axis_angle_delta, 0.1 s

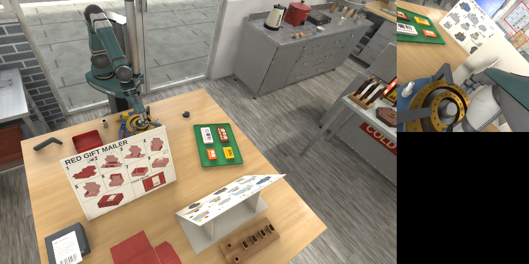R 341 482 142, 0 0 -100, 53 85 0, 81, tips 15 -1 124, 24 95 125, 6 94 125. Base. Camera 980 984 1007, -63 -17 -76, -41 90 13

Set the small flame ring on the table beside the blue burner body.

position: 0.0 0.0 -2.4; rotation: 0.84 0.21 0.49 0.2; gripper: 8.1; thumb: 0.0 -0.1 0.0; index: 0.0 0.0 0.0; middle: 0.0 0.0 0.0
base: 0.0 0.0 0.0
